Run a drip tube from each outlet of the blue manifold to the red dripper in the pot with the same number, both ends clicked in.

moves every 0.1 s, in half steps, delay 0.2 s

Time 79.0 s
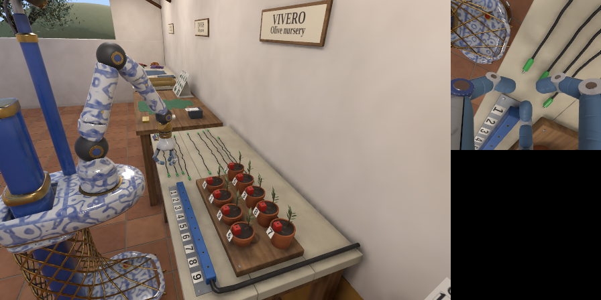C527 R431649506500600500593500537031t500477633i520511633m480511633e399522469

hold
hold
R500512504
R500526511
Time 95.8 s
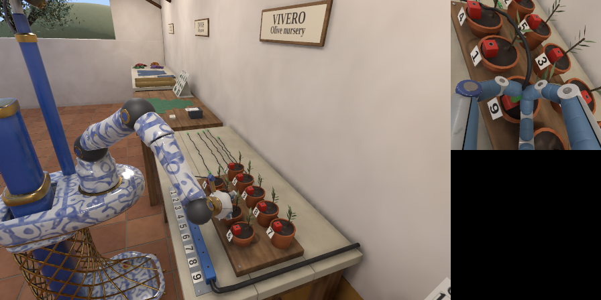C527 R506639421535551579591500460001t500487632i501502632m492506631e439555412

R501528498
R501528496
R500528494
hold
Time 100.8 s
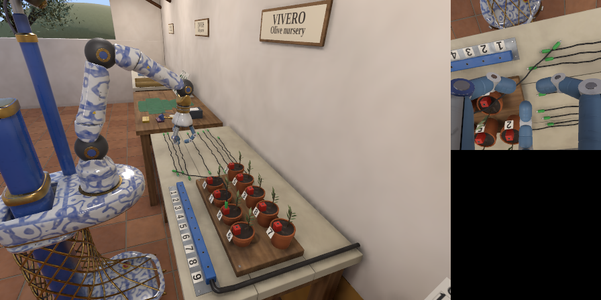C527 R447616502495600496522505597030t500477632i520512633m480511632e394518458

R453574568505444498500
R473600543504454500500
R488612521504468501500
R496606505502480501500
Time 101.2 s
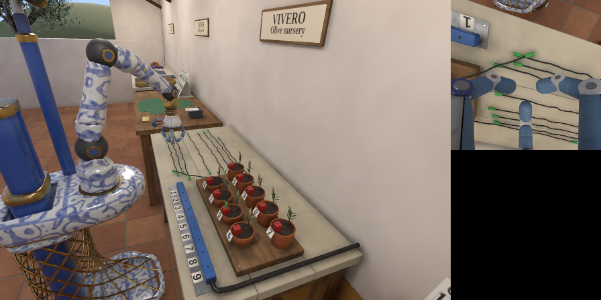C527 R436631517501600499479501598030t500477632i520512633m480511632e397520465

R501592498500492500500
R501564496
R499540497
R501518498
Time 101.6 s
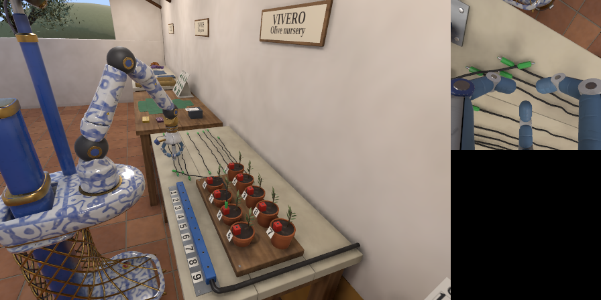C527 R436650519500600500470500595030t500477632i520512633m480511632e407526474

R501504498500500500500
hold
hold
R501516498
R501536496
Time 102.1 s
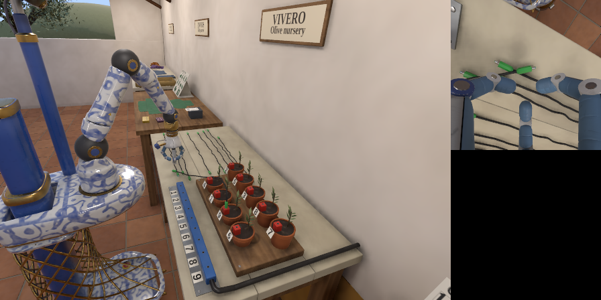C527 R436653518500600500470500595030t500477632i520512633m480511632e409527475

R502552494
R500560494
R498550495
R498534495
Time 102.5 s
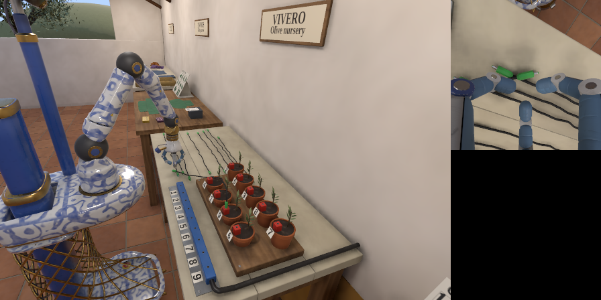C527 R436662518500600500470500595030t500477632i520512633m480511632e414532481

R497516492
R493504491
R492500488
R490504486
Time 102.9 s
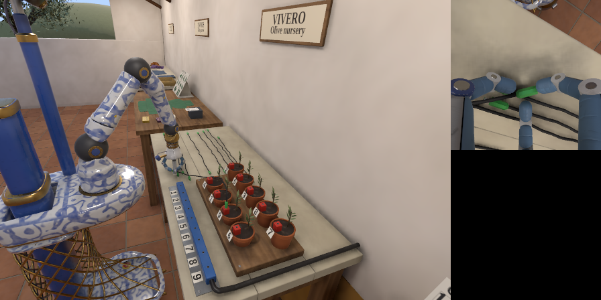C527 R435668516500600500470500595030t500477632i520512633m480511632e415534483

R487506482500496500500
R486506480500492500500
R484504475500488500500
R484504470500488500500
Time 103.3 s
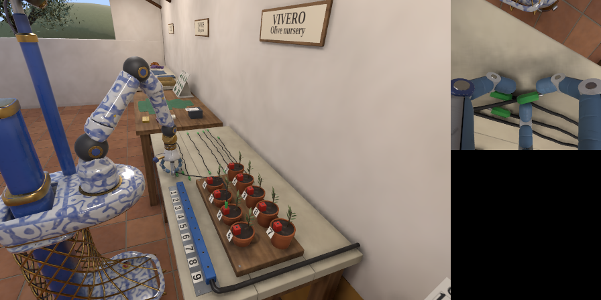C527 R433669513500600500468500595030t500477632i520512633m480511632e415533482

R482504469499488502500m501500501
R481502471499490502500
R485502477499494502500m502500502
R489500483497496501500
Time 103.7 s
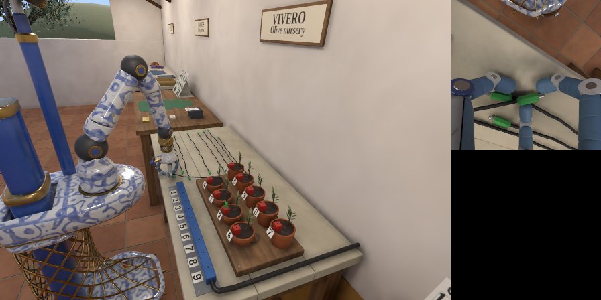C527 R429669507500600501460500592031t500477632i520512633m479512632e413531480

R495488492
R498474499500496500500
R501466503500478500500
R500466504499458502500m500500499
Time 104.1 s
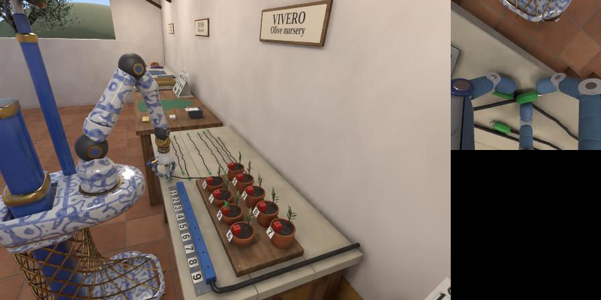C527 R427667504500600500457500590030t500477632i520512633m480512633e411529477

R502472507499440502500m499500499
R502478507502428501500e500492478
R500482506502422501500
R500482506500420500500
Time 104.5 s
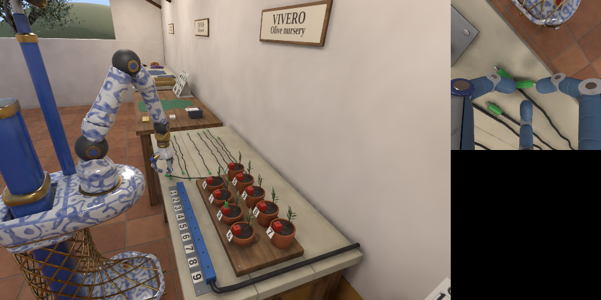C527 R428660505500600500427500569030t500477632i520512633m481512633e411526471

R502480507500420500500
R500480506499424502500
R499480508501446503500
R501480509502472501500
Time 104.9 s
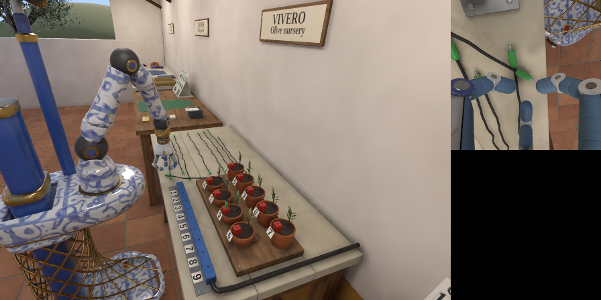C527 R428656507500600500400500508030t500477632i520512633m480512633e412525466

R500486504500488500500
hold
hold
hold
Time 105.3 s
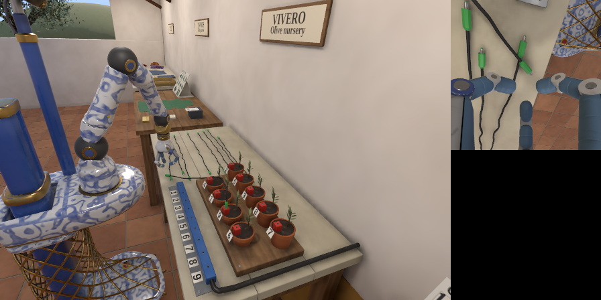C527 R428653508500600500400500494030t500477632i520512633m480512633e411525464

hold
R512508496
R525516490
R542524486500496500500
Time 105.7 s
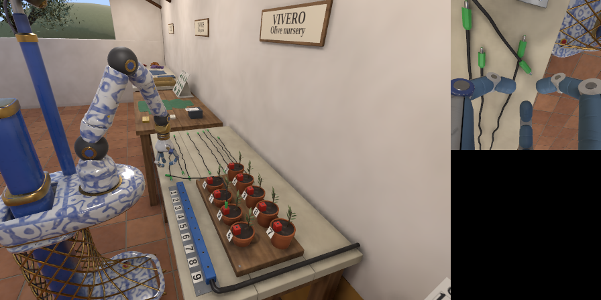C527 R428653508500600500400500494030t500477632i520512633m480512633e412525464

R552532481500494500500
R549536482500494500500
R540536485501496498500
R525534490501498498500
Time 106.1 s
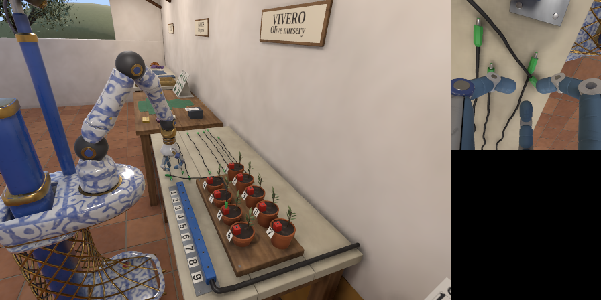C527 R437659505499600500400499491030t500477632i520512633m480512633e421530464

R512532496
R505528498
R500522500
R498512499
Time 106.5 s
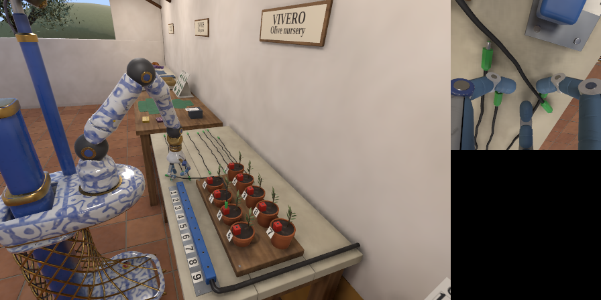C527 R442667503499600500401499489030t500477632i520512633m480512633e427535466

hold
hold
Rt500503500i497498500m502498500
Rt500505500i495497500m504497500
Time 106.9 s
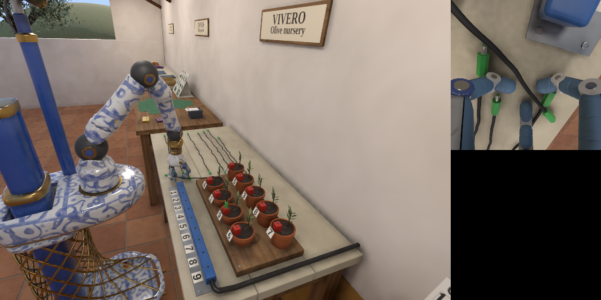C527 R442669503500600500401500489030t500477632i520512633m480512633e427536467

hold
Rt500504500i495497500m504498500
Rt500503500i495497500m505498500
Rt500503500i495497500m504498500
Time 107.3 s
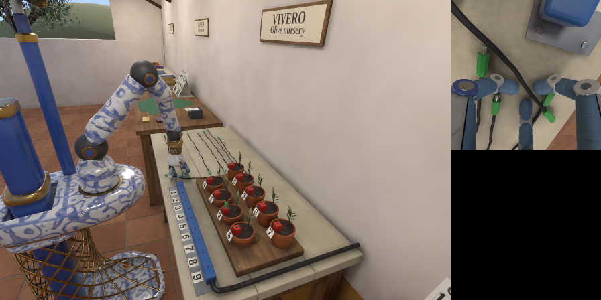C527 R442669503500600500401500489020t500482632i515509633m484509633e427536467

Rt500504500i495497500m504497500
Rt500504500i495497499m504497500
Rt500504500i495497499m504497500
Rt500505500i495497500m505498500
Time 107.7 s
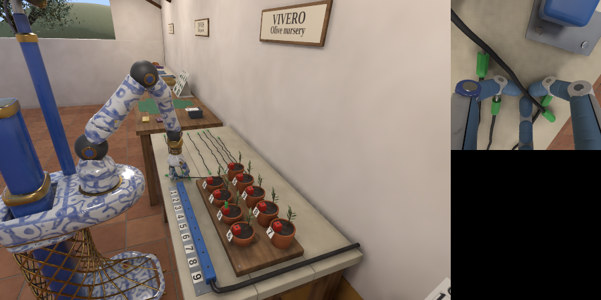C527 R442669503500600500401500489008t500487633i509505633m489506633e427536467

Rt500505500m505498500
Rt500503500i499499499m506497499
Rt500504497i494496495m507497495
Rt500509494i487492490m513493490
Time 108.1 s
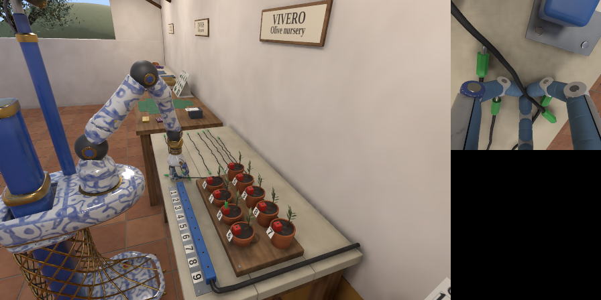C527 R442669503500600500401500489006t500489634i508505635m490505635e427536467

Rt500513490i482489484m517491484
Rt500513491i482489484m517491485
hold
Rt500512492i483490486m516491487
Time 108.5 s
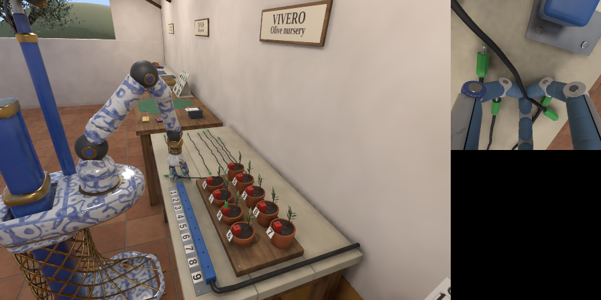C527 R442669503500600500401500489001t500491632i507504632m492504632e427536467

hold
hold
hold
hold
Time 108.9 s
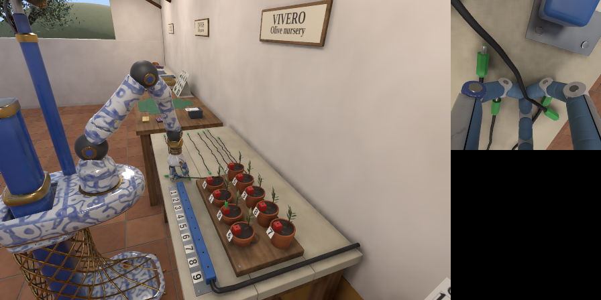C527 R442669503500600500401500489001t500491631i507505632m492504632e427536467

hold
hold
hold
hold
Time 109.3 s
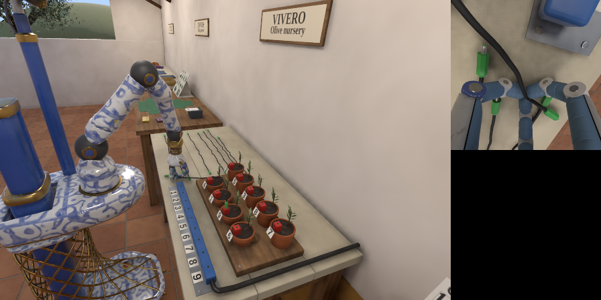C527 R442669503500600500401500489001t500491631i507504632m493504632e427536467

hold
hold
hold
hold
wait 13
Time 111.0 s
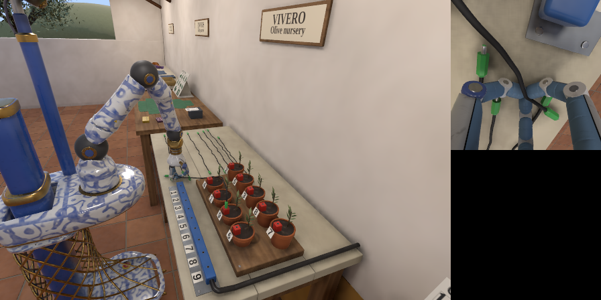C527 R442669503500600500401500489001t500491631i507504632m493504632e427536467

hold
hold
hold
R500482500
R502464501
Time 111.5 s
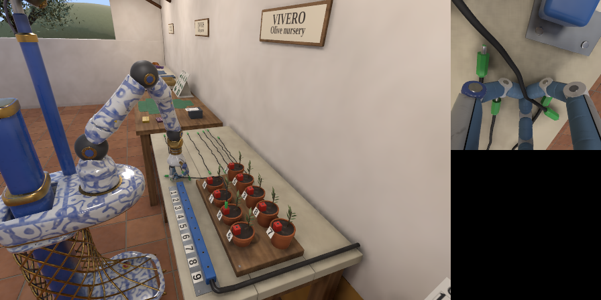C527 R442669503500600500401500489001t500491631i507504632m493504632e427536467

R507446505500506500500
R515438512500516500500
R535452526500534500500
R555474540500552500500
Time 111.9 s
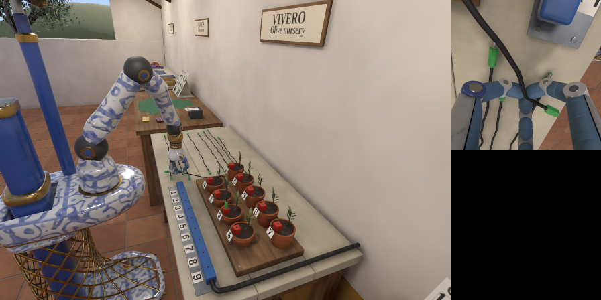C527 R444658504500600500400500495001t500491631i507504632m493504632e422530462

R569492550500562500500
R573500551498566499500
R571504550498566499500
R568508547501564498500
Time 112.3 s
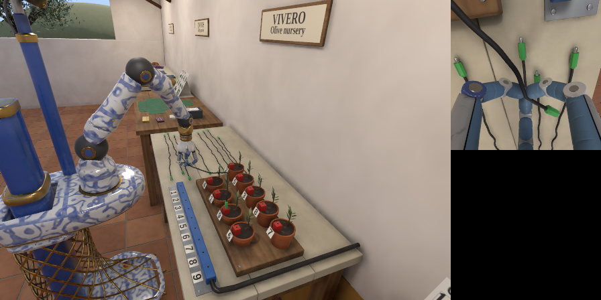C527 R458655514500600500408500539001t500491631i507504632m493504632e426535468

R556522532501554498500
R539538515501542498500
R522548500501526498500
R507550488501512498500
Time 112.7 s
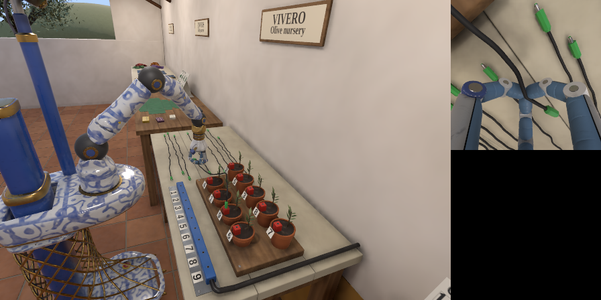C527 R471660521499600500432499574001t500491631i507504632m493504632e432543475

R501544485501506498500
R500534489
R500518494t500505495i490494491m509495491
Rt500494500i503501498m497502498
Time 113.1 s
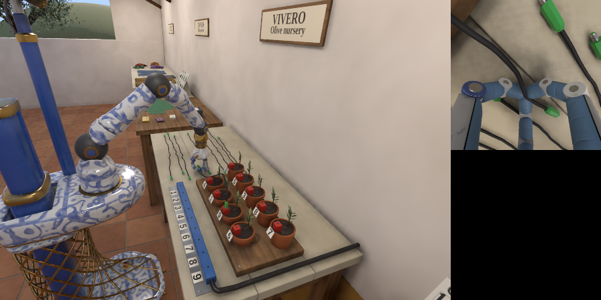C527 R472669519500600500437500578001t500491631i507504632m493504632e436548477

Rt500487502i512507501m488507501
Rt500485503i514508502m486509503
Rt500486503i514508502m487509502
Rt500490502i510506502m490507502
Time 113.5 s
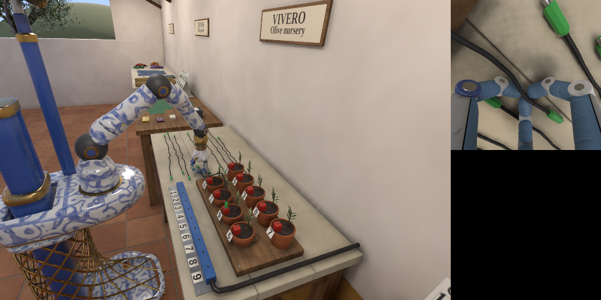C527 R472670519500600500437500578019t500482631i515508631m485508631e436548477

Ri507504501
Ri504503501
Rt500502500i501501500m498501500
Rt500509498i492496497m507496497
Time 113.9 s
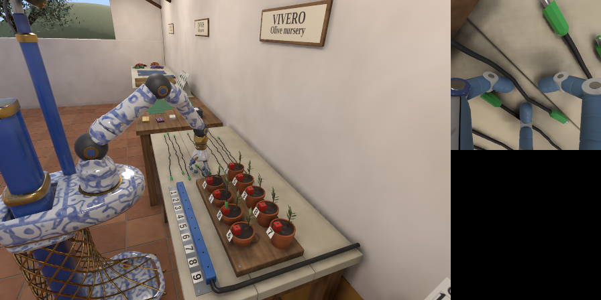C527 R472670519500600500437500578038t500473632i524513632m477513632e436548477

Rt500514495i486492493m513492493
Rt500514494i484490491m516490491
hold
Rt500491504i508504506m492504506
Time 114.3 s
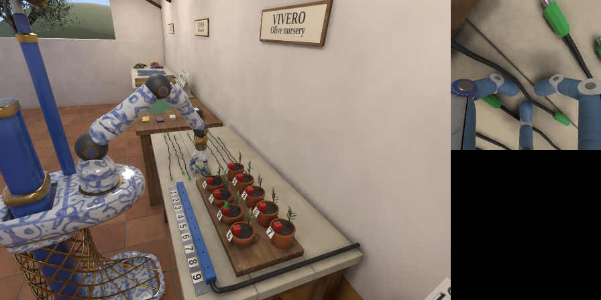C527 R472670519500600500437500578012t500486628i512507626m488507626e436548477

Rt500487507i512507509m488507509
Rt500487506i512508508m488508508
Rt500494503i505503503m495503503
R500502500i503502501m497502501
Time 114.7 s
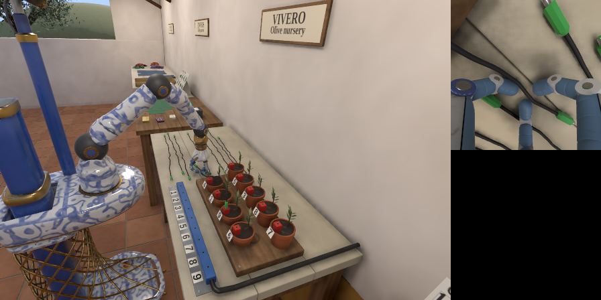C527 R472670519500600500437500578028t500478632i519511632m481511632e436548477

R500494500t500498501
R500480500m498501501
R500456500t500501500i499500500m501500500
R500434500t500502499m501499500
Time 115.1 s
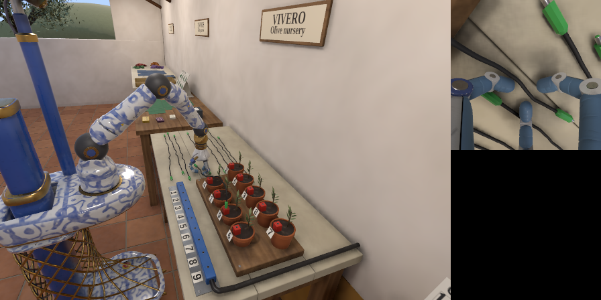C527 R472666519500600500437500578034t500475633i521512633m479512633e435547477

R498416506499492502500
R494404517499480502500
R486418531500472500500
R478442545500468500500
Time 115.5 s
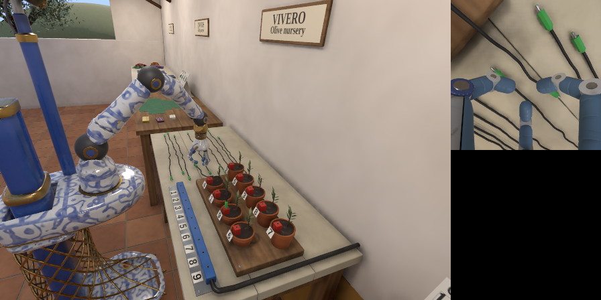C527 R471650521500600500431500573031t500477633i520512633m480512633e429539472

R475472559499468502500
R473502565499468502500
R477532553500476500500
R485550535500486500500
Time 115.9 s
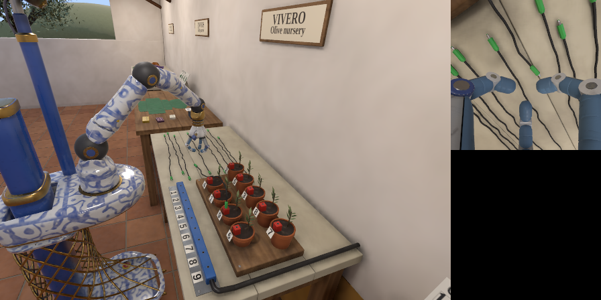C527 R466643533500600500416500554031t500477633i520512633m480511633e427539476

R494546517
R496532505
R497516501
R500506500
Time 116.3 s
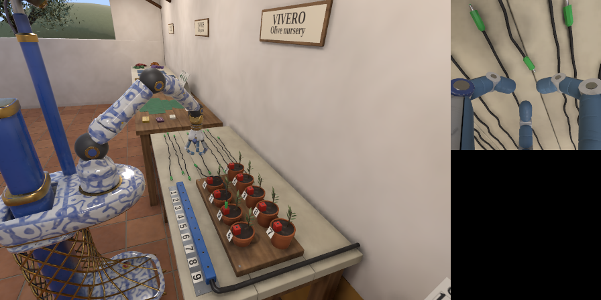C527 R464652538500600499413500549031t500477633i520512633m480511633e430544481

hold
hold
R502510494502498501500
R504522489502496501500
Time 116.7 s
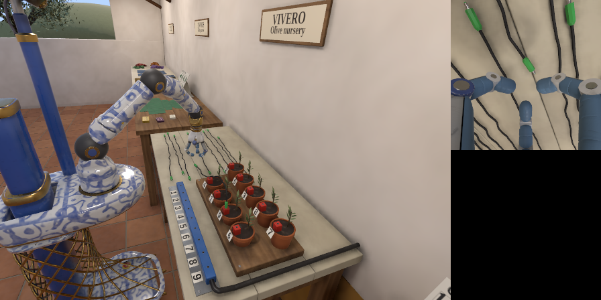C527 R464653538500600500413500549031t500477633i520512633m480511633e430544481

R507536481500494500500
R509546478500494500500
R508544484501494498500
R504538489501494498500
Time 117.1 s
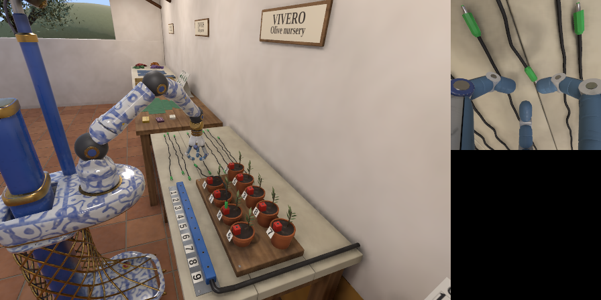C527 R465661534499600500411499545031t500477633i520512633m480511633e433547480

R500534494
R501532496
R500526500
R500518500
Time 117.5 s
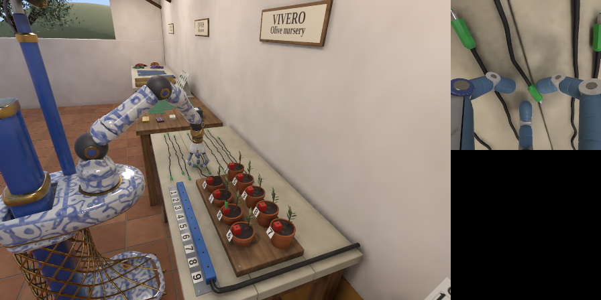C527 R466669533500600501409500543031t500477633i520512633m480511633e436551482

R499512497t500502500i498498500m502499500
Rt500503501i496498501m504498501
Rt500503501i497498501
Rt500503501i497498501
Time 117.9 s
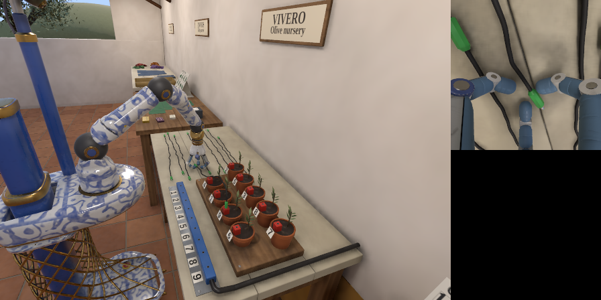C527 R466670533500600501410500543027t500478632i518511631m481510631e436552482

R500512500t500503501i497498501m503498501
Ri497498501m503498501
Rt500503501i497498501m503498501
Rt500503501i499500501m503498501
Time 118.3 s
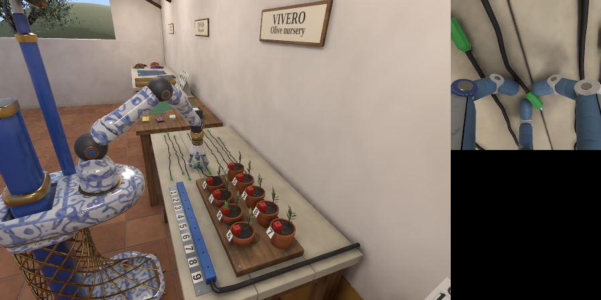C527 R466670533501600501410500543019t500482631i515509631m485508631e436552482

Rt500503501i501501501m499501501
Rt500503501
Rt500503501
Rt500503501
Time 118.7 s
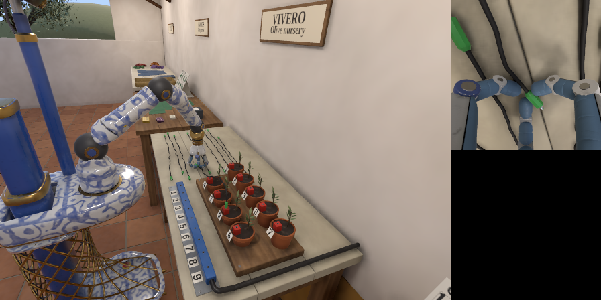C527 R466670533501600501410500543016t500486631i514509631m486508631e436552482

hold
Rt500503502i502500502
hold
Rt500503502
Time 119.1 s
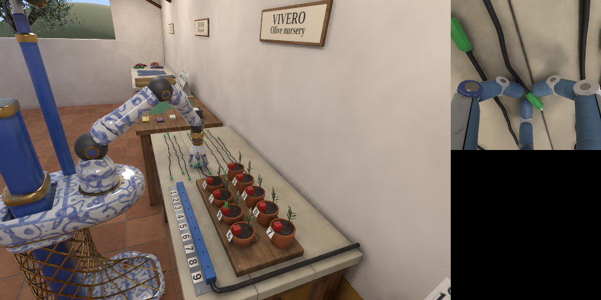C527 R466670533501600501410500543014t500489631i514509631m486509631e436552482

hold
Rt500503501
Rt500503501
hold
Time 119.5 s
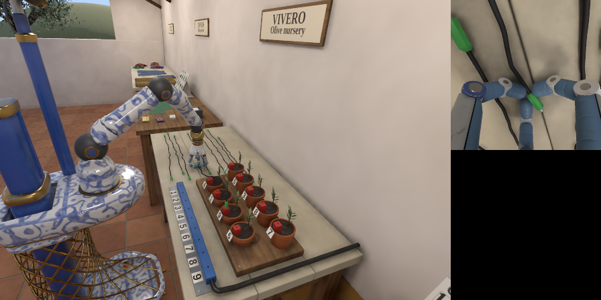C527 R466670533501600501410500543012t500492631i514509631m486509631e436552482

Rt500503502
Rt500503502
Rt500503502
Rt500503502
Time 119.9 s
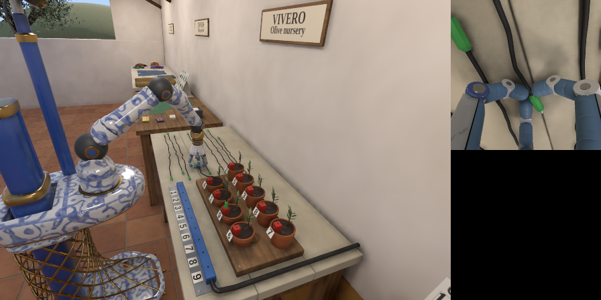C527 R466670533500600501410500543009t500496631i514509631m486508631e436552482

Rt500501500i499499500m501499500
Rt500504497i493495496m507495496
Rt500508493i487491491m513492491
Rt500509493i486491491m513492491
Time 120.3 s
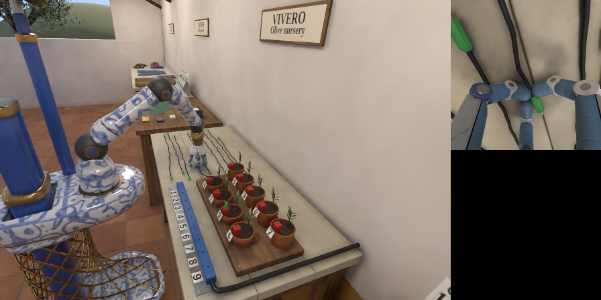C527 R466670533500600501410500543006t500498630i513509630m487507630e436552482

hold
Rt500508495m510495493
hold
hold
R498490499
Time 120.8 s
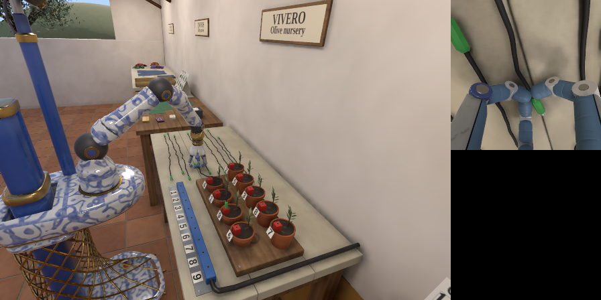C527 R466670533500600501409500543002t500499629i512509629m491505629e436552482

R500470500
R500440500t500508495i489492493m509496494
R500414500t500505498i493494497m504498498
R501394496t500504498i494495497
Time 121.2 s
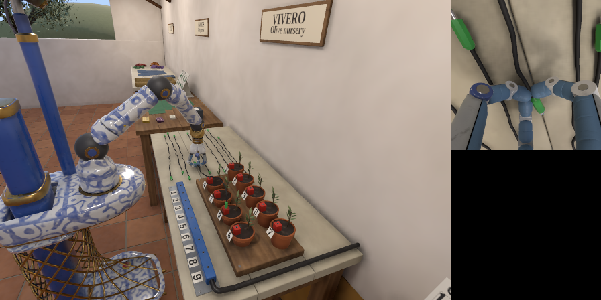C527 R466663533500600501410500543002t500499630i512509630m490505629e434548480

R505382487t500506496i492493495m506497496
R513384466t500508495i490492493m508496495
R521392446499502502500t500509494i488492492m509495494
R526400433497502501500t500510492i487491490m511494492
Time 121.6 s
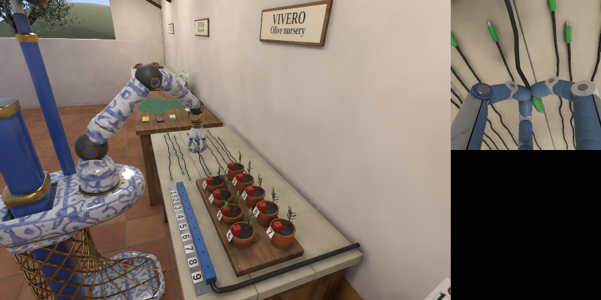C527 R467639529501600501410501543002t500499631i512509632m490505630e426536471

R528404425494500498500t500511491i485489488m512493490
R527406423493502497500
R527406423491502496500
R529406423489500494500
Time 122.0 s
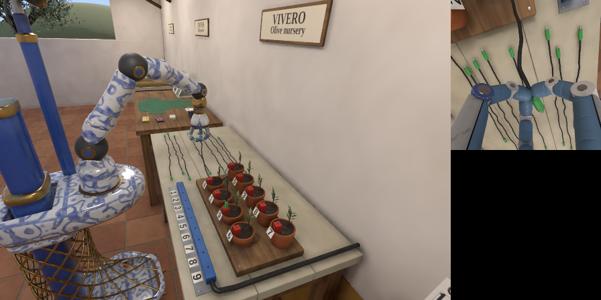C527 R473617513503600498410503544001t500500631i512509632m491505630e417527460

R529408423486502492500
R529410419484502492500
R531416413485502490500
R530428404483502489500
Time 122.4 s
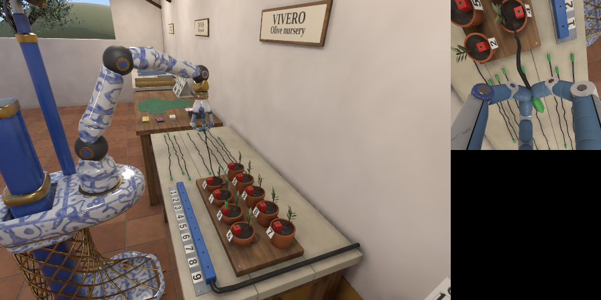C527 R480594493509599487411514544001t500500631i512509632m491505630e409522455

R530438398482502491500
R530450394482502491500
R530462387483502489500
R529474385483502489500
